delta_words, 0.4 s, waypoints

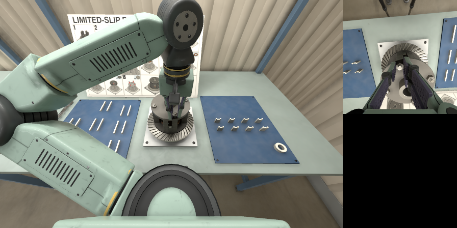R 13 297 257, 0 100 0, -100 0 9, 16. Base. Head 0 50. Camera 459, 0 77 64, 100 0 0

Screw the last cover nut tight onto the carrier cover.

R left 1 away 1 cw 43 close 6 B500500500 E499500
